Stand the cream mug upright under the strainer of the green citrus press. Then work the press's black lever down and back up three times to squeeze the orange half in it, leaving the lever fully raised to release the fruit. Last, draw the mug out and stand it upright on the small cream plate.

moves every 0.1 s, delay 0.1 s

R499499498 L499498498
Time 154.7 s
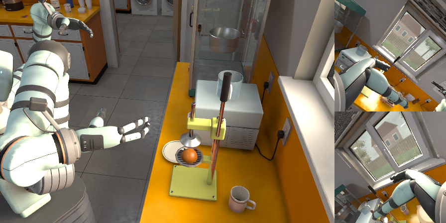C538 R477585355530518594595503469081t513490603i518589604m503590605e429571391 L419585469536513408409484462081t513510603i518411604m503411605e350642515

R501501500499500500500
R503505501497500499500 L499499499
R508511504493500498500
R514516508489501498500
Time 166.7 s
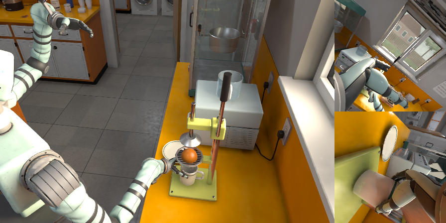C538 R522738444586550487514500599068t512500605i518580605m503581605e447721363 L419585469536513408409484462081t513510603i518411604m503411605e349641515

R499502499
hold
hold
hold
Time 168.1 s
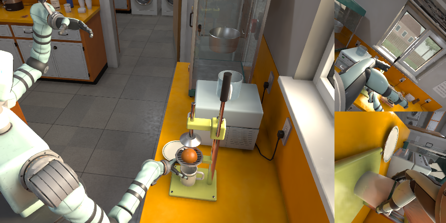C538 R522739445586549488514500599068t511500605i517580605m503581605e447721363 L420585469536513408409484462081t513510603i518411604m503411605e350641515

hold
R499498499t503537496i500475499m501486499
Rt501514501i500490501m500495500
R500498500t499500500i500501500m500501500
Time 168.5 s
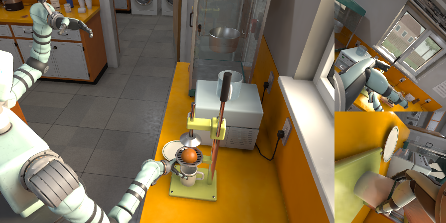C538 R522739444586549488514500599069t512499605i517580605m503581605e447721363 L419585469536513408409484462081t513510603i518411604m503411605e350641515

R500497500t499499500
R499497499t499499500i500502500m500502500
R497497499t499499500i500502500m500502500
R493494500t500496499i500506499m500506500
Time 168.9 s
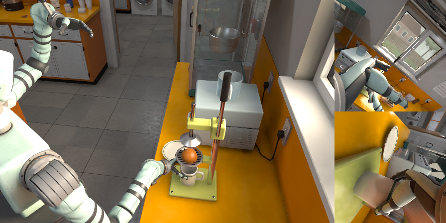C538 R522739445586549488514500599075t512496605i518583605m503583605e447721363 L420585469536513408409484462081t513510603i518411604m503411605e350641515

R488491501t500494499i500506499m500507500
R480487502t501494499
R475484503e494502498
R478486502e501500496
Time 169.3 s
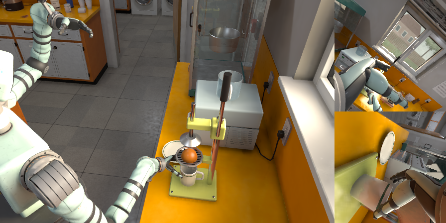C538 R514734446586550488514500599081t512490603i518589604m503590605e444722363 L419585469536513408409484462081t513510603i518411604m503411605e350641515

R486491501e503499497
R493495500m501500500
hold
hold
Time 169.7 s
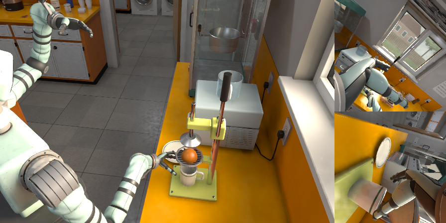C538 R510732446586550488514500599081t512490603i518589604m504590605e444722362 L419585469536513408409484462081t513510603i518411604m503411605e350641515

hold
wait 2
R495495500499501499500t500505501i500491501m500494500
R491489502499503499500t500511501i500486501m500489500
R487478504498504497500t500512501i500486501m500488500e505498509
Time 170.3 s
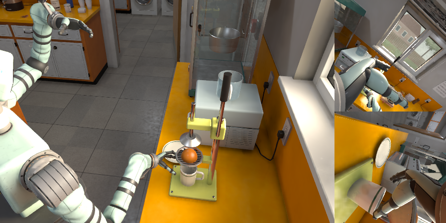C538 R508730447586549486516501599076t512494604i517581605m504585605e443722363 L420585468536513408409484462081t513510603i518411604m503411605e350641515

R486467505497505495500t500513500i500488500m500488500e512496511
R489458506497505494500t500511500i500495500m500488500e518493517
R492452507496505494500t500505500i500496500m500495500e517491524
R496448507496505494500t500505500i500498500m500495500e517489529
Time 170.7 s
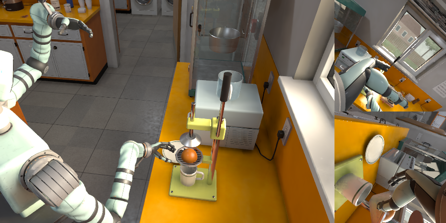C538 R503712449589540477523504597051t512508605i517571605m504571605e449719370 L419585469536513408409484462081t513510603i518411604m503411605e350641515

R499447506497506493500t501508500i500494500m500498500e520485530
R501448506497506493500t500501500i500498500e518484531
R503449505496506494500t501507499i500495499m500497499e518481532
R506449505496507495500t500498500i500502500m500499500e522476532
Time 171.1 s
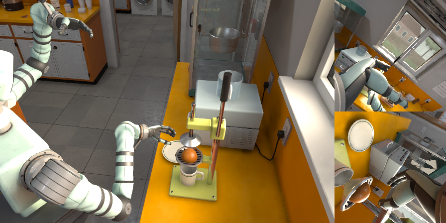C538 R504690452590530467532507594044t513512604i517567605m504569605e457712384 L419585469536513408409484462081t513510603i518411604m503411605e350641515

R508448504497507495500e519475533
R510448503498508495500e514474532
R512449503498509495500e517470530
R514449502498509495500e519465528
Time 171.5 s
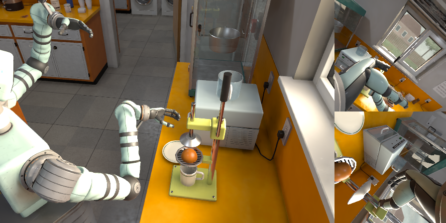C538 R508667454587522455544508589046t513510605i517569605m504568605e465700398 L419585469536513408409484462081t513510603i518411604m503411605e349641515

R515450501498510495500e514466527
R517450500498512496500e510464527
R519451499499512496500
R521452497499513496500
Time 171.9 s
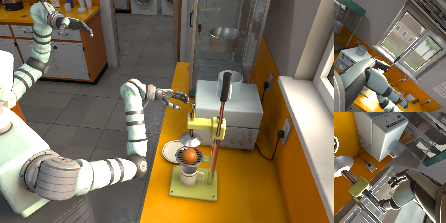C538 R516645454578516440560507580046t513510605i517569605m504568605e470684410 L419585469536513408409484462081t513510603i518411604m503411605e350641515

R523452495499514497500
R524453493500515497500
R526455490501516497500
R529458487501517497500
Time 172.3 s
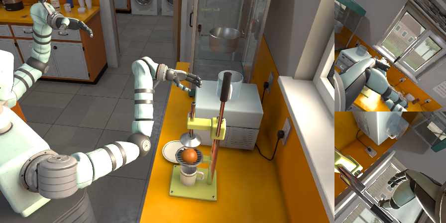C538 R526625451562513423577505563046t513510605i517569605m504568605e473664418 L419585469536513408409484462081t513510603i518411604m503411605e349641515

R531462483501517497500
R531467477501517497500
R531473470501515498500
R526484466501510499500
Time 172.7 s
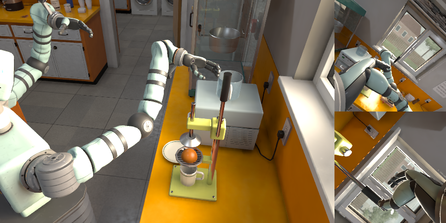C538 R539610442540513409591502541046t513510605i517569605m504568605e477644418 L419585469536513408409484462081t513510603i518411604m503411605e349641515

R520495464500505499500
R514501467500502499500
R510502472
R507502479
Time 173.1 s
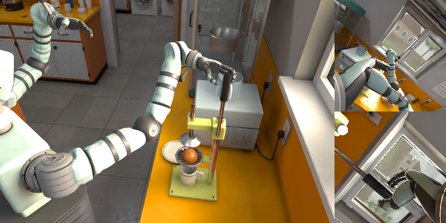C538 R546610428536513408593501536046t513510605i517569605m504568605e483648411 L420585468536513408409484462081t513510603i518411604m503411605e349641515

R504501485
R501500492
hold
hold
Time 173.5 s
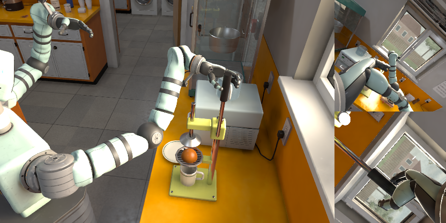C538 R548611425536513408593501536046t513510605i517569605m504568605e484650409 L420585469536513408409484462081t513510603i518411604m503411605e349641515

hold
Rt500503500i500497500m500497500
R499499499t500505500i500495500m500495500
R498498500m500495500
R498498500500500499500t500505500i500495500m500495500
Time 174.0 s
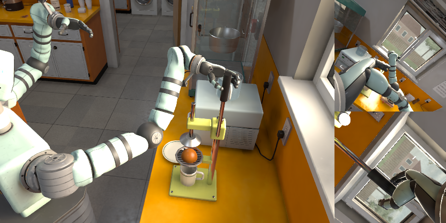C538 R548611425536513408593501536039t513514605i517565605m504564605e484650409 L420585469536513408409484462081t513510603i518411604m503411605e349641515

Rt500504500i500495500m500495500
R499499497t500504500i500494500m500495500
Rt500504500i500494500m500495500
Rt500504500i500494500m500495500
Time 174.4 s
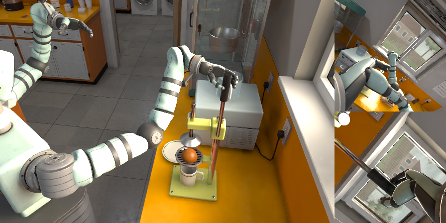C538 R548611425536513408593500536028t513518605i517559606m504559605e484650409 L419585469536513408409484462081t513510603i518411604m503411605e349641515

R495499498500501498500t500505500i500494500m500495500
R489499499499500495500t500505500i500494500m500495500
R480500502498500491500t500505500i500494500m500495500
R472501503498500487500t500505500i500499500m499495500e499522497
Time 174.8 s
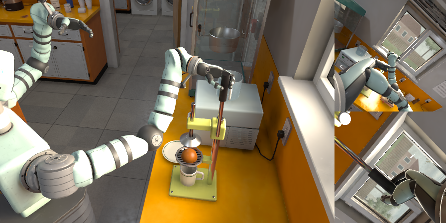C538 R543611425537508407593493536017t513523605i517553606m504553606e484655409 L420585469536513408409484462081t513510603i518411604m503411605e349641515

R466503504498500484500t500505500m499494500e498527494
R464505503498501483500t500505500m500494500e497526495
R464508504498501482500t500505500m500494500
R465511504497501482500t499505500m500494500
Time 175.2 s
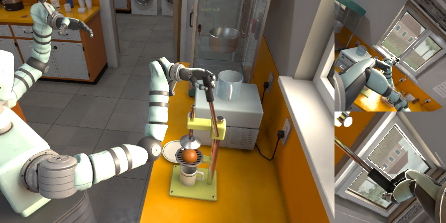C538 R529613427538496407588471537009t513529605i517554606m503547606e483667406 L419585469536513408409484462081t513510603i518411604m503411605e349641515

R466513504497501482500t499506499m500499499
R467515504497500482500t500508497i500492498m500496498
R469518504498500482500t503523489i499482493m501491494
R470520504498501482500t505534479i499474487m501485491
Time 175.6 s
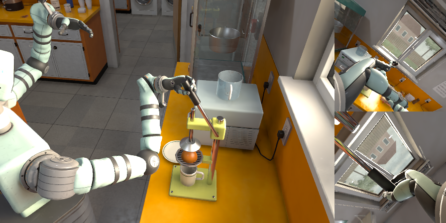C538 R515620429535483408577450539003t513532604i517551605m503545605e481679401 L420585468536513408409484462081t513510603i518411604m503411605e349641515

R471522505497501482500t506536477i499475487
R473523506497501482500
R475526507498501482500t505532479i499479490
R476528507498501482500m500489495
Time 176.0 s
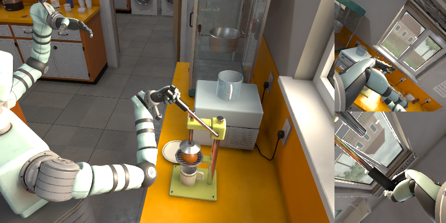C538 R503630430528470409561432541000t514535603i518548603m504542603e478688396 L420585468536513408409484462081t513510603i518411604m503411605e350641515

R479529506497501482500t505533479
R481530506497501483500
R483530506498500483500
R486529506498500484500
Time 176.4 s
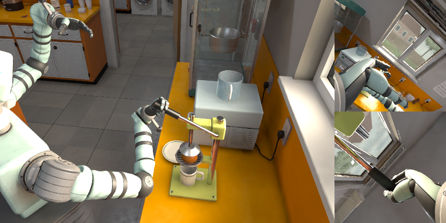C538 R494643431519461410542421544000t514535603i518548603m504542604e475695390 L420585468536513408409484462081t513510603i518411604m503411605e350641515

R489526505498501486500
R491521505498501489500
R494515505499501492500
R495512505499500494500i498477488m501488493
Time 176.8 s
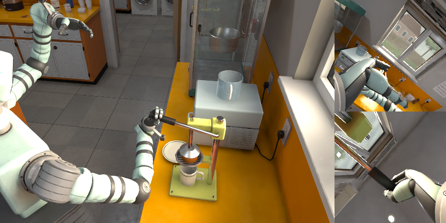C538 R491652431511456411528415545000t513537602i518551604m503545605e473699389 L420585468536513408409484462081t513510603i518411604m503411605e350641515

hold
R496508506499500499500
hold
hold
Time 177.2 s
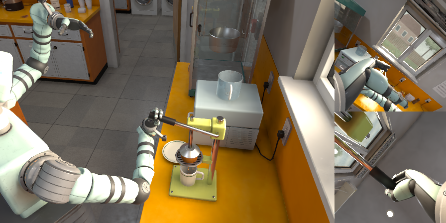C538 R491652431510457410526414544000t513539602i519553605m503548606e473699389 L420585468536513408409484462081t513510603i518411604m503411605e350642515

hold
hold
R498503506498499502500
R499497506499499505500
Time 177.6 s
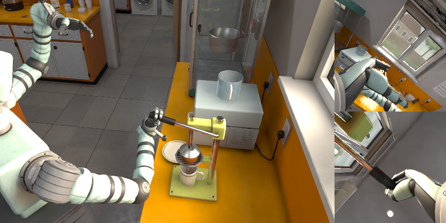C538 R491652431510457410527415544000t513539602i519553604m503547606e473699389 L420585468536513408409484462081t513510603i518411604m503411605e350642515

R503486505500500510500
R508474504501500515500
R512466503502500517500i498478490m501490495
R516464502502500518500
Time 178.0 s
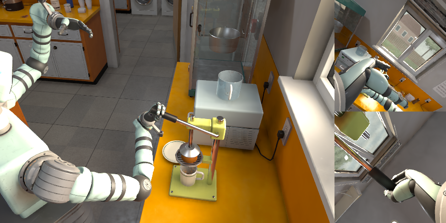C538 R495643431519462409543421542000t514536602i518548603m503542604e475695391 L419585468536513408409484462081t513510603i518411604m503411605e350642515

R519465502502500519500
R521467501502500520500
R523468501502500519500
R525470500502500519500
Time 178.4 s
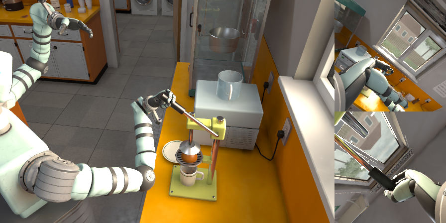C538 R504629430528472408565435540000t514536602i518549604m503543604e478687397 L419585468536513408409484462081t513510603i518411604m503411605e350642515

R527472500503499519500
R529474500503499519500
R531477499502500519500
R533479499502500520500
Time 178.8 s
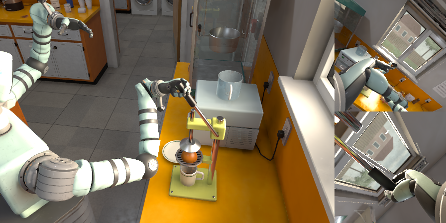C538 R517618428535485407581454537000t513536602i518549604m503543604e481677403 L420585468536513408409484462081t513510603i518411604m503411605e350642515

R534481498503500520500
R535484498503499519500t505533478m501491496
R536487498503499519500
R537490497503499519500
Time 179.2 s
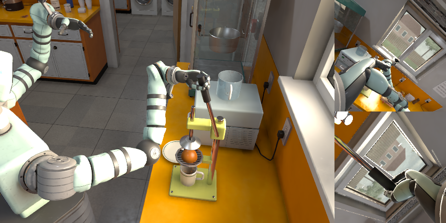C538 R533612426537500407591477536000t513536602i518549604m503543604e483664407 L420585468536513408409484462081t513510603i518411604m503411605e350642515

R535493497502499519500
R532495498502500517500
R524497499502500512500
R513498500501499507500
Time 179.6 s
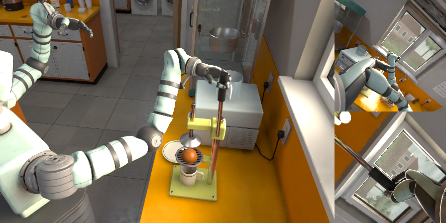C538 R547611424535512407594498535000t513536602i518549604m503543604e484651409 L420585468536513408409484462081t513510603i518411604m503411605e350641515

R501499502500499502500
R493500503500500497500i499480490m501493496
R483500505499500492500
R473501506498500488500e498524496
